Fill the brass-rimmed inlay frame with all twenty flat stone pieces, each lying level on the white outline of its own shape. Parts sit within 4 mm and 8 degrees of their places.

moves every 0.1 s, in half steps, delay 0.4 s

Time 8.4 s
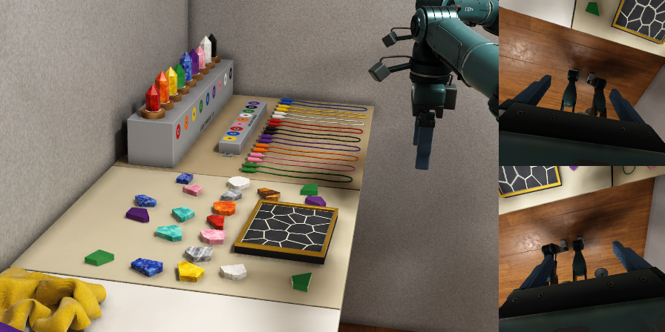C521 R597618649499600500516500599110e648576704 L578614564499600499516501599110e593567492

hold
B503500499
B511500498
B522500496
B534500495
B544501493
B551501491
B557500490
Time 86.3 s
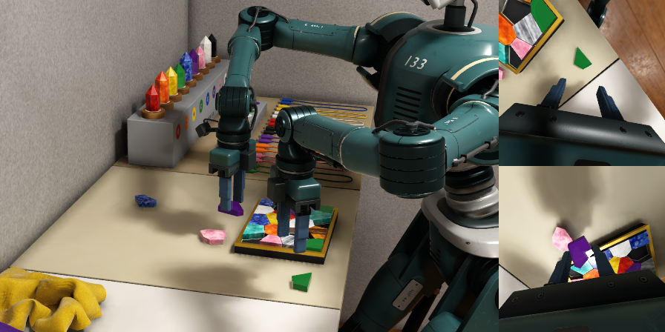C521 R502664623500600500548500588041e510587694 L526658567500600499538499407058e560593501

R559510478
R539514486
R519510493
hold
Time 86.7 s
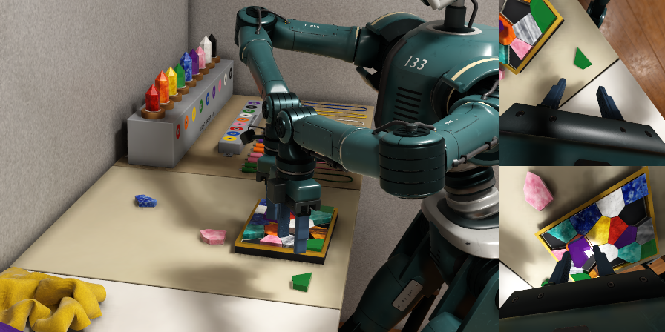C521 R525664615500600500546500589041e508586685 L527658567500600499538499407058e560593501

R500500500
hold
hold
R500506500500498500500
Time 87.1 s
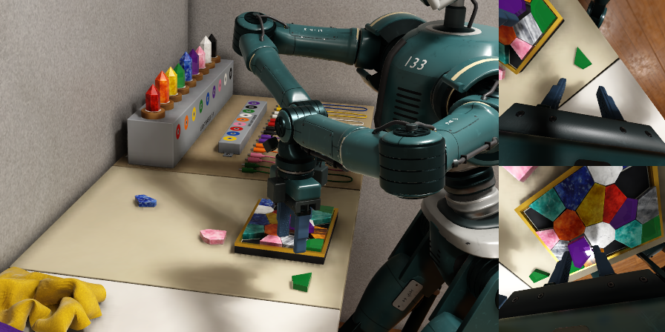C521 R534667612500600500546500589041e508588678 L526658567500600499538499407058e560593501

R500514502
R500518502
R500518500
R500514498
R500510500500500500510
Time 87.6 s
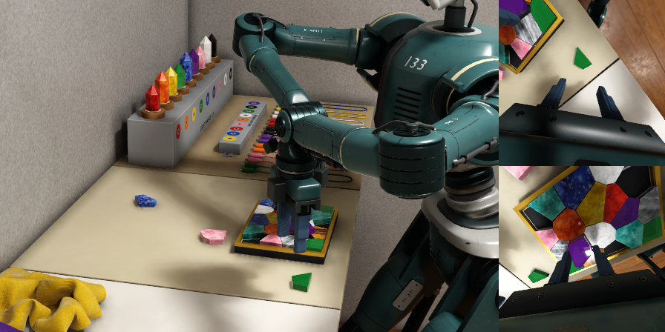C521 R534668612501600500546500589041e508588678 L526658567500600499538499407058e560593501

R500506500500500500506
hold
hold
R500496500
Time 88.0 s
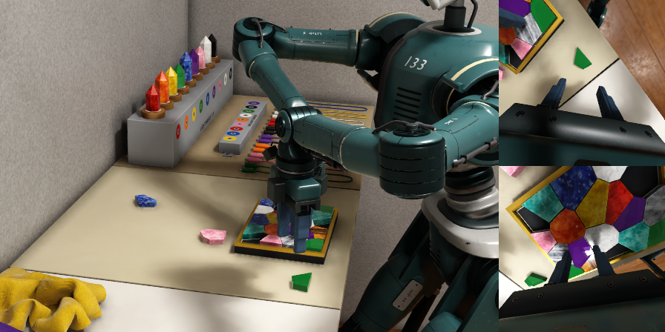C521 R534671612501600500545500589041e508590678 L526658567500600499538499407058e560593501

R500486500
R496476499500500500513 L502502500
R482472501500496500500 L508510503
R461476503500492500500 L513522506
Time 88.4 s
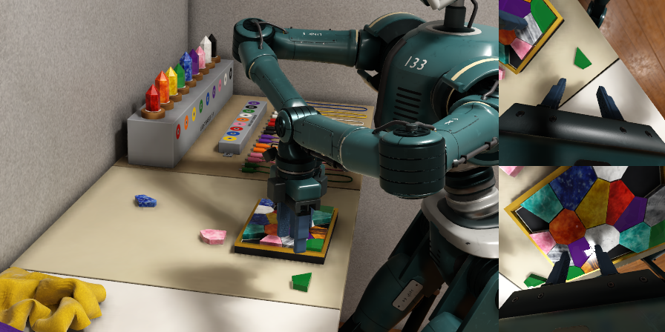C521 R534672612501600500545500589047e508591678 L526658567500600499538499407058e560593501

R434486507500488500500 L522540512
R409494509500484500500 L528556515500498500500
R392500512500480500500 L524552512
R384504512500476500500e501504516 L517538507
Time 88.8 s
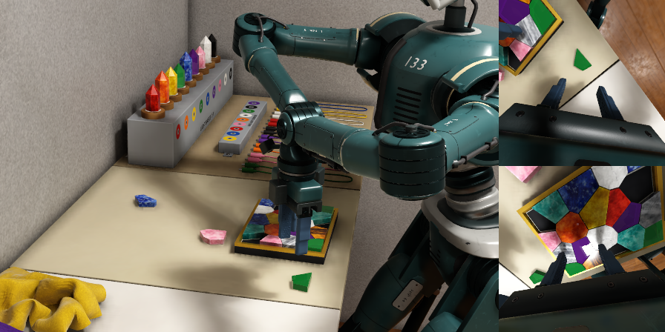C521 R531667612501600499543500590060e508588679 L528659567500600499538499407058e560594501

R390512511500478500500e499510504 L509520506
R407518510500482502500e498516498
R432520508500486502500
R455518504500490502500
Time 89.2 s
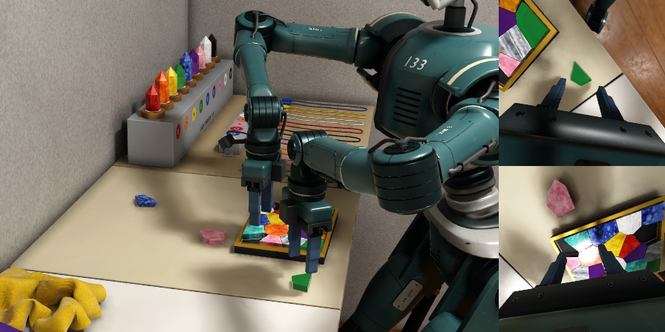C521 R511665614501600499531500595060e508588685 L533670570500600499539499408058e559599502

R478512500
hold
hold
hold
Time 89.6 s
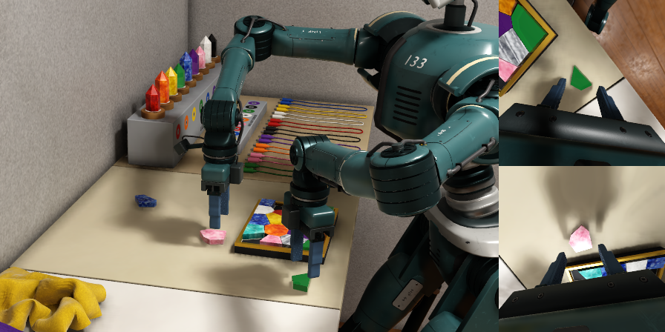C521 R492669615501600499519501598060e508591686 L533671571500600499539499408058e559600502

hold
R500512500
R500526500
R502530500
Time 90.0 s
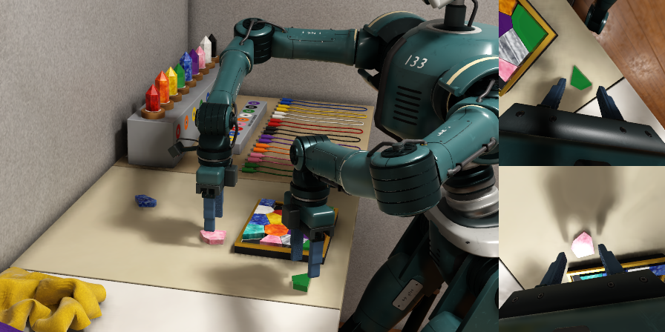C521 R490670615501600499518501598060e508592685 L533671571500600499539499408058e559600502

R502526500
R500516500
R500510500500498500481
hold
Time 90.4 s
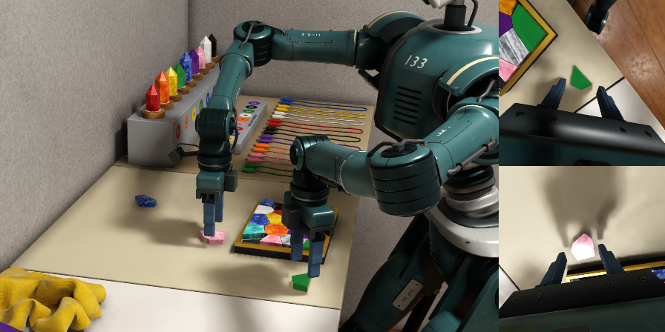C521 R490674615500600499518501598060e508593685 L533671570500600499539499408058e559600502

hold
hold
R500496500
R498482500
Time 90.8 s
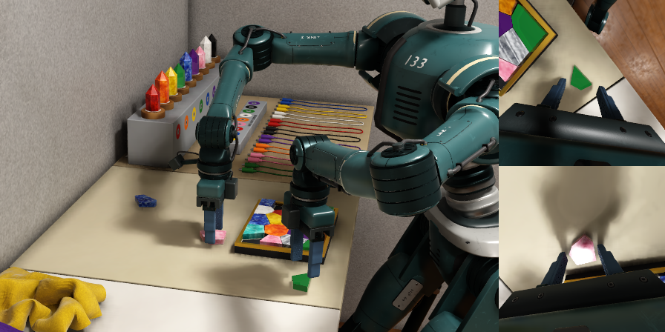C521 R491677615501600499517501598053e508596684 L533671570500600499539499408058e559600502

R500468502500500500493
R507460507500492500504
R516456513500480500500
R529458521500466498500
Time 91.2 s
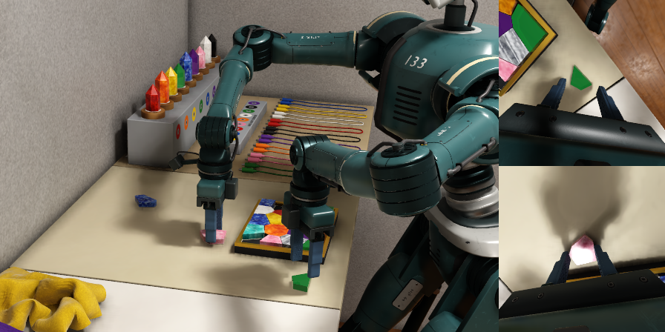C521 R491676615501600499517501598046e508596684 L533671570500600499539499408058e559600502

R539464531500456498500
R546478536500448500500
R552492539500442500500e511484541
R554500542502440500500
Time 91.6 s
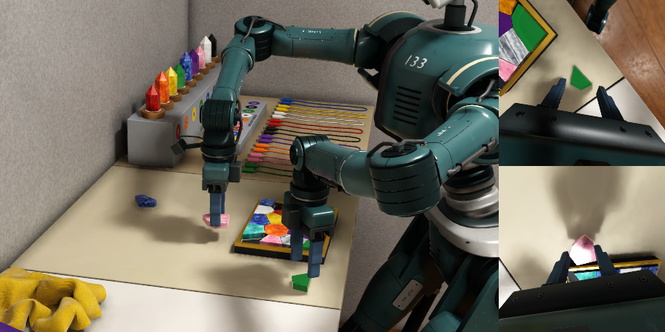C521 R493667618500600499507501600046e508591687 L533671570500600499539500408058e559600502

R554500542500440500500
R553500544500440498500
R553500544500438498500
R554500542500438500500
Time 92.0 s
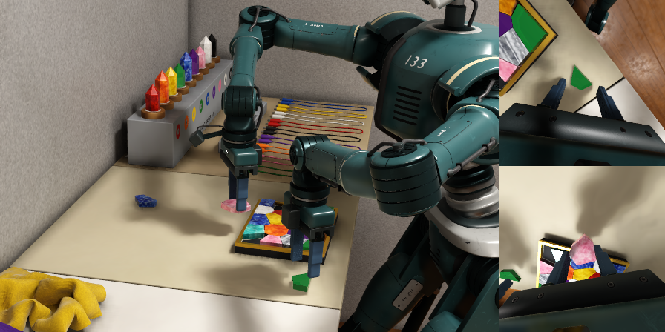C521 R504664626500600500466500594046e510587697 L533671570500600499539500408058e559600502

R552500539502440500500
R546504536502446500500
R541508532500454498500e514496527
R530512524500466498500
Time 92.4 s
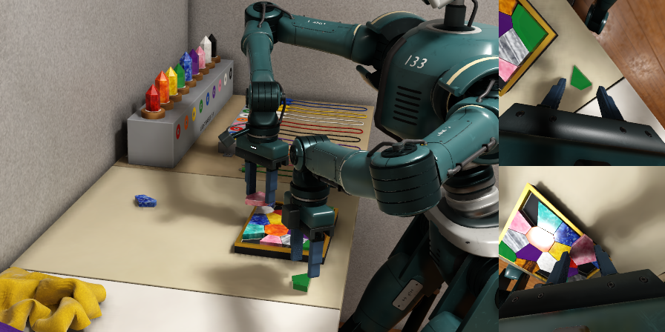C521 R515664636500600500427500568046e514586707 L533671570500600499539500408058e559600502

R520514516500478500500
R511510508500490500500
hold
hold
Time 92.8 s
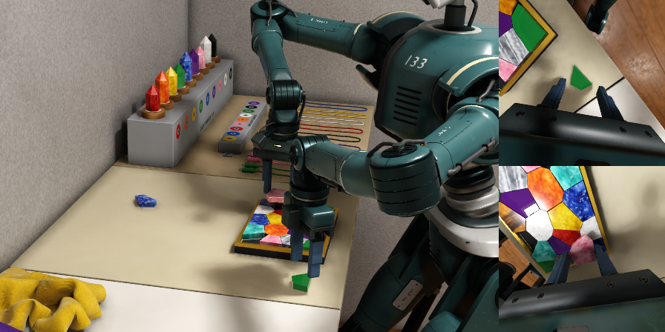C521 R525665644500600500406500535046e517586714 L533671570500600499539499408058e559600502

hold
R500508502 L500514500
R500516502 L500528498
R500518502 L500530498
R500516500 L498524500
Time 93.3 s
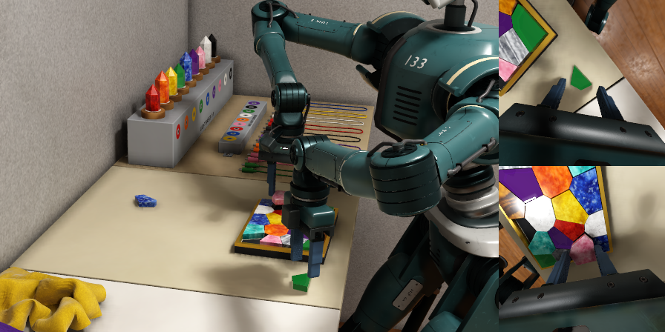C521 R527667645500600500404500528046e518587715 L533671570500600499539499408058e559600502

R500514500 L500516500
R500510500500498500510 L500510500500500502482
R500504500500500500506
hold
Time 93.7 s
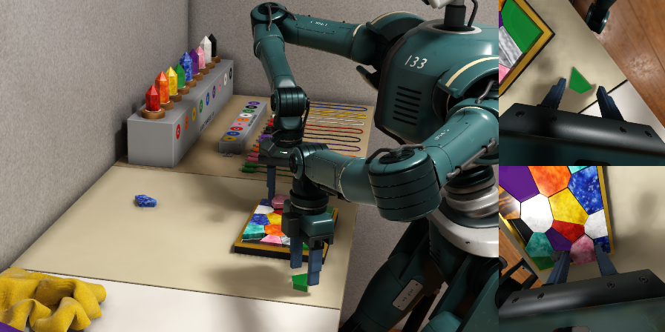C521 R527670645500600500404500528046e518588715 L533676570500600499539500408058e559603503

R500500500500500500500
hold
hold
R500498500 L500498500500500500494
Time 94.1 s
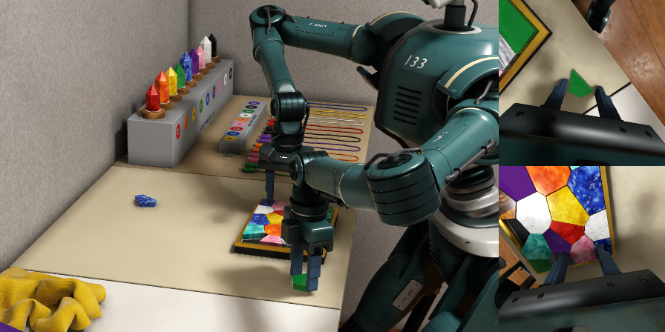C521 R527672645500600500404500528054e517590715 L533678570499600499539500408048e559604503

R500486500 L500484500
R496476499500502500504 L500466502
R483472503500508500500 L503458517e489478504
R464474506500516500500 L508458536e472478520
R439480512500528500500 L516462562e452486540
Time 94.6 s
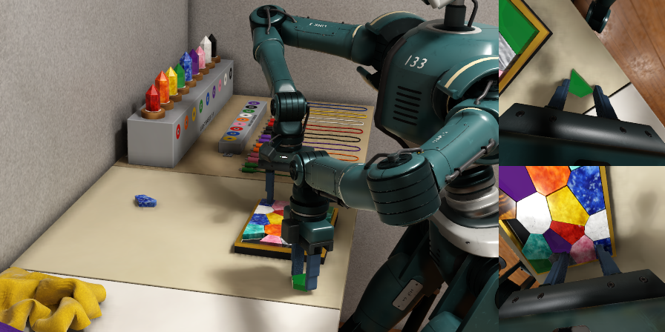C521 R527671645500600500404500528052e517590715 L533678570499600499539500408045e559604503

R418484516500538500500 L522470581e440494555
R403492520500544500500 L526482598e430506577
R393498522500550500500 L528494608e426512597
R388502523500552500500 L530502611e433514606
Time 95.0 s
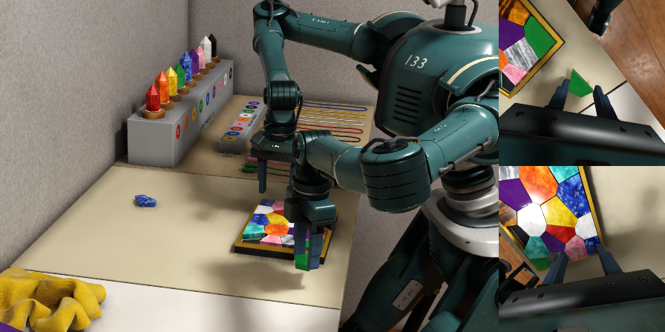C521 R521665646500600500407500537056e519586717 L535669576499600499539500408045e556600505

R386500523500550502500 L530500611
R389500521502550502500 L527500600502502498500
R391502522502552500500 L524502585
R389508521500552500500e478510462 L516508562
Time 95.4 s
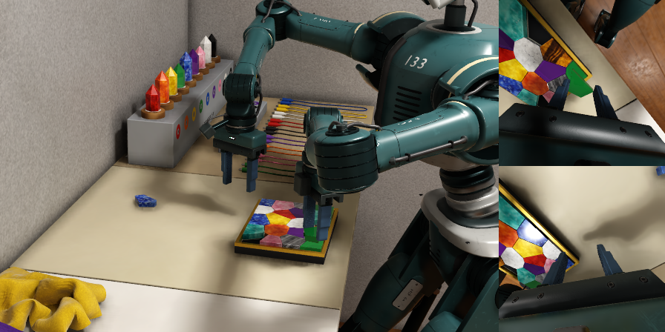C521 R499664650501600500426501567056e520586719 L540666598499600499539499408045e541601522

R391516522500550502500e476512453 L509514540
R401520519502546502500 L504510521
R416520516502538502500 L501504506
R437518511500528502500
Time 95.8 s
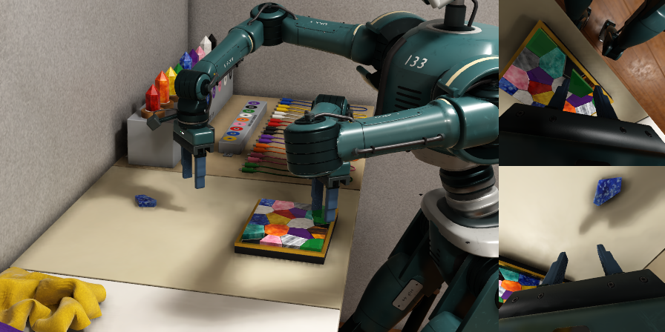C521 R474664655501600500457501590056e517588714 L545666619499600499538500407045e531604544

R458518507500520502500
R479512502
hold
hold
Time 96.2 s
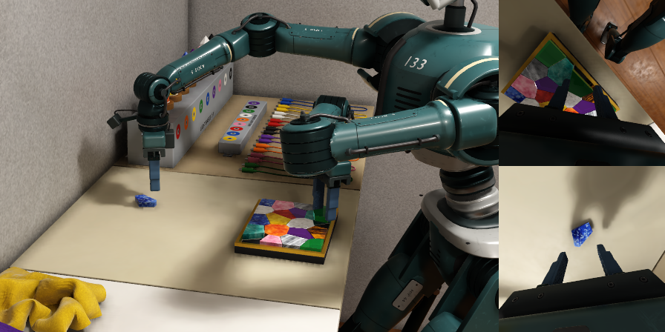C521 R454668658501600499488501599056e512592703 L546668623499600500538500408045e530606550

hold
R500514502 L500506500
R500526502 L502514502
R500530500 L502518502
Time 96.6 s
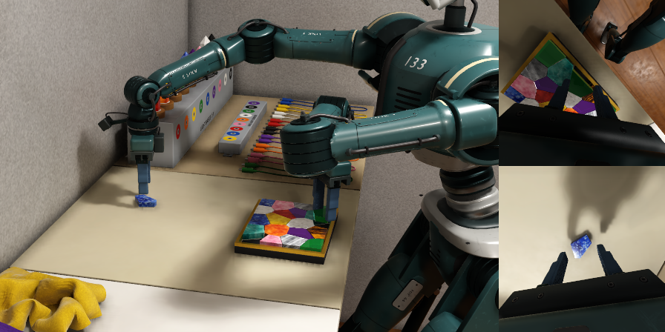C521 R450670659501600499495501600056e511595699 L546668623499600500538500408045e530606550

R500524500 L500518500500498502500
R500516500 L498514500
R500510500500500500481 L500508500500500500510
L500504500500502500506
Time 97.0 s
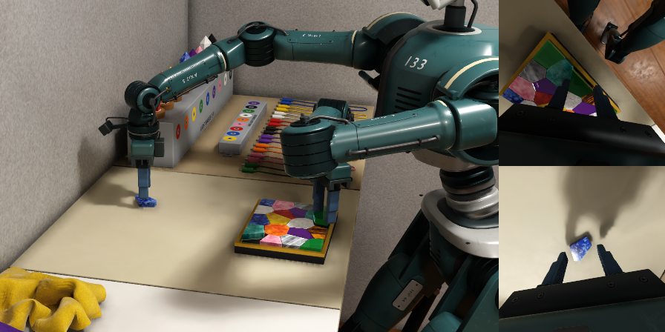C521 R450673659501600499495501600056e511596699 L546670623499600500538500408045e530607551

hold
hold
R500498500 L500498500
R500484500500500500493 L500486500
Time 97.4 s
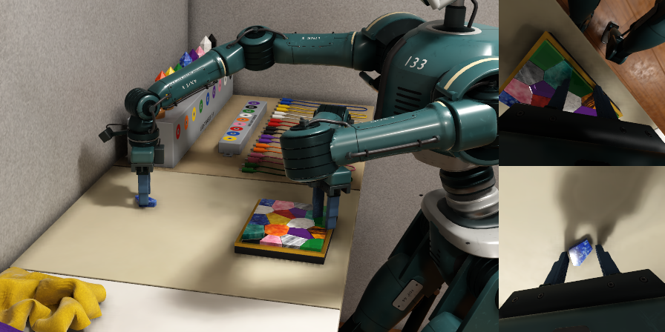C521 R450677659501600499495501600047e510599698 L546673623499600499538500408050e530608551

R502468498500500500504 L500474498
R514458488500494500500 L501462484
R529456475500486500500 L502454466500500500540
R546458457500478500500 L504450444500500498540
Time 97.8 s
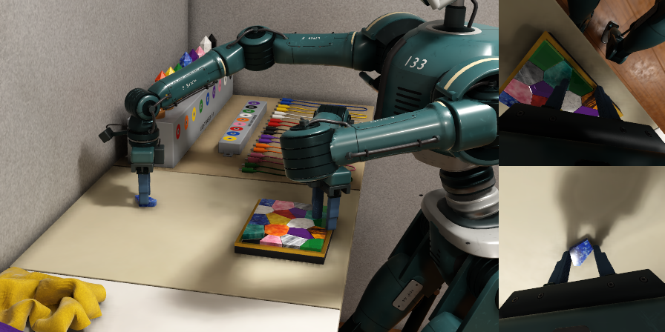C521 R450676659501600499495501600042e510599698 L546673623499600499538500408051e530608551

R561464442500472500500 L503446425500500498540
R575478430500466498500 L503446411500500500540e532456408
R582492423500460498500 L505448403498500500535
R585500421500458500500 L504454409
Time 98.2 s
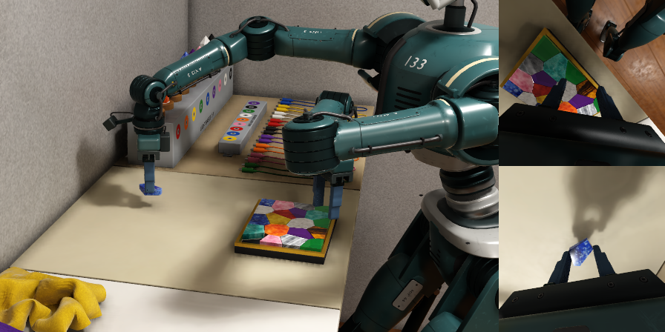C521 R455667655500600499487501599042e511594701 L546663618498600500538500408061e530604547

R587502420500460500500e493488472 L504462419
R587500420498460498500e490486462 L502474441
R587500420498458498500e489492456 L503484462
R585500421500460500500 L501492482
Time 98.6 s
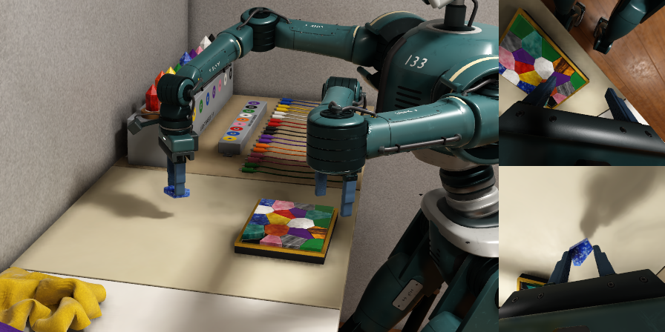C521 R472664640500600500460500592042e511589701 L548652598499600500538500408097e538595527

R584500423500460500500 L499498494
R577504430500464498500
R565508440498470498500
R548512456498476500500
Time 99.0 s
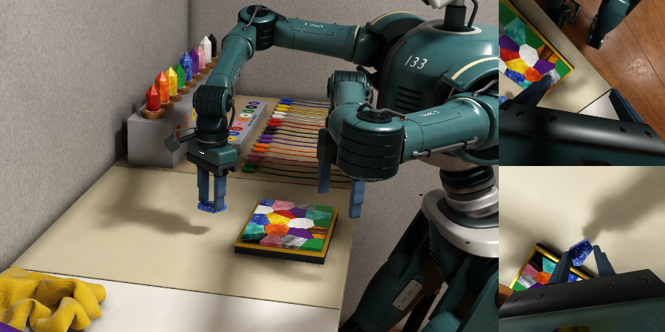C521 R491664623500600500434500575042e510586693 L548646587499600499538500408110e548592513

R531514471500484500500
R517510485
hold
hold
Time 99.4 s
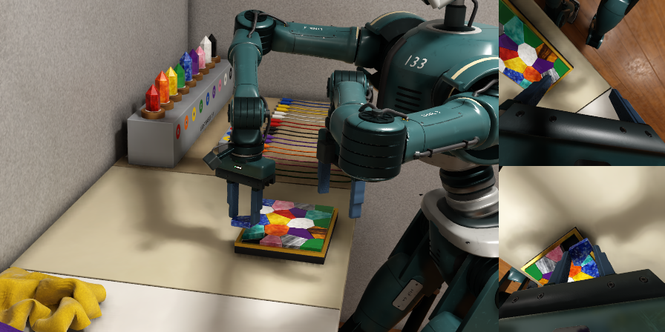C521 R507665608501600500417500555042e508587681 L548646586499600499538499408110e548592512

hold
R500506502
R500514502
R500518500
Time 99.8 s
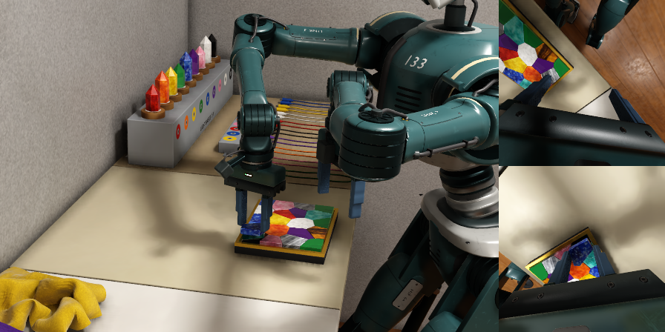C521 R510667606501600501414500551042e508588677 L548646586499600499538499408110e548592512

R500518500
R500514500
R500510500500500500510
R500504500500500500506
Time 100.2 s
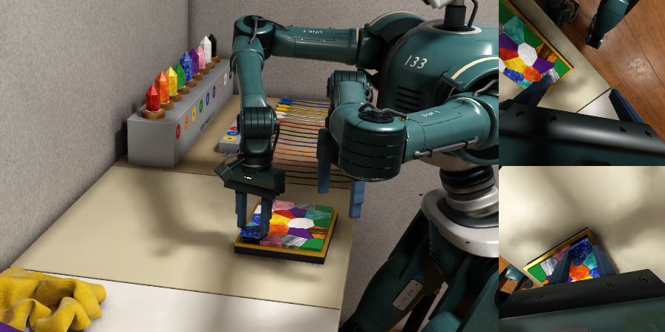C521 R510669606501600500414500552042e508589677 L548646586499600499538499408110e548592512

hold
R500500500
R500498500
R500488500
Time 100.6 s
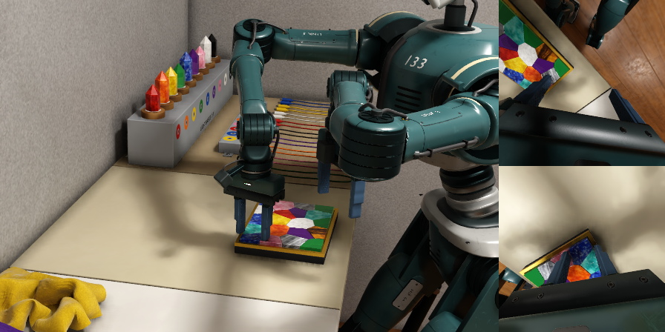C521 R510672606501600500414500552050e508591676 L548646586499600499538499408110e548592512

R498472498
R493448491
R485426483500500500540
R477412472500500500540
R472412465500500500540e507456473
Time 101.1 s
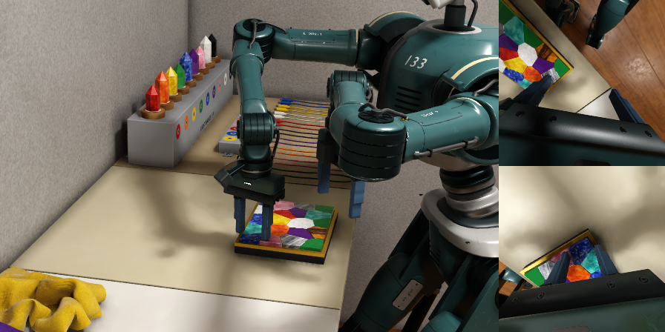C521 R510671606501600500414500552048e508590676 L548646586499600499538499408110e548592512

R475432469500500500540
R481458479500500500540
R492482490500500500540
R496494497500500500540
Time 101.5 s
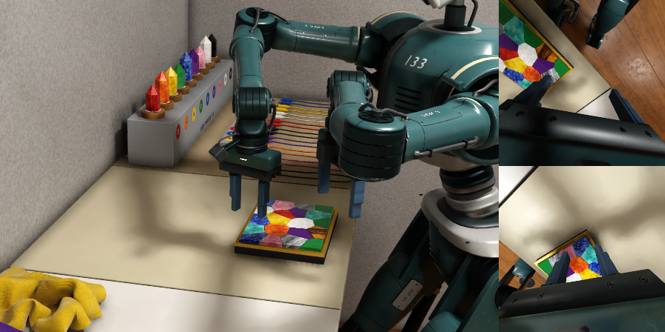C521 R507655602501600500414500552048e508584675 L548646586499600499538499408110e548592512

R500500500500500500540
R500500500500500500535
hold
hold
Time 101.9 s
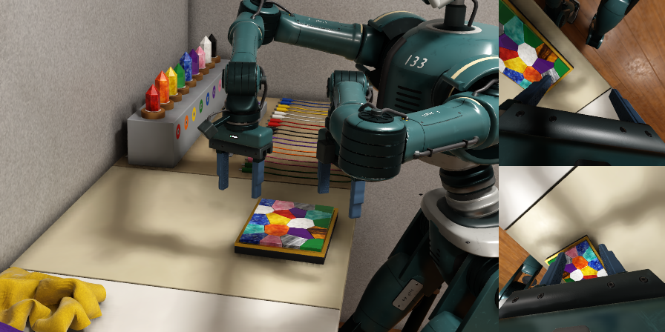C521 R503645597501600500414501551067e509579671 L548646586499600499538499408110e548592512

hold
hold
hold
hold
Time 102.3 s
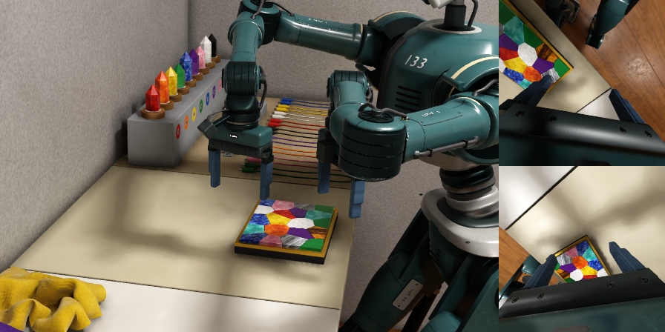C521 R503645597501600500414501551103e509579671 L548646586499600499538499408110e548592512

hold
hold
hold
hold
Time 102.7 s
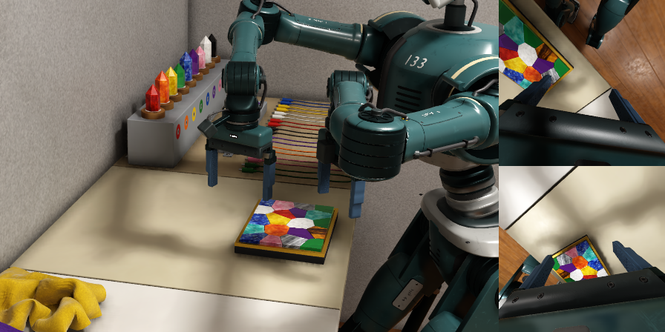C521 R503645597501600500414501551110e509579671 L548646586499600499538499408110e548592512

hold
hold
hold
hold
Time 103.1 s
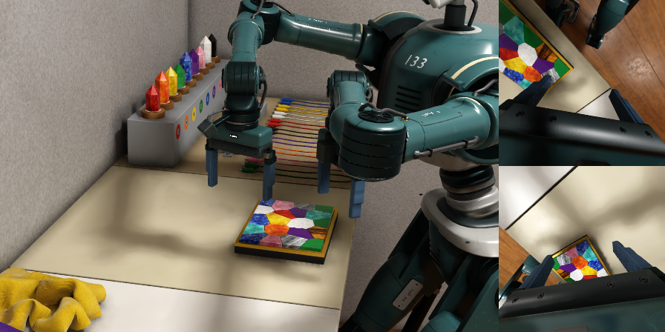C521 R503645597501600500414501551110e509579671 L548646586499600499538499408110e548592512

done
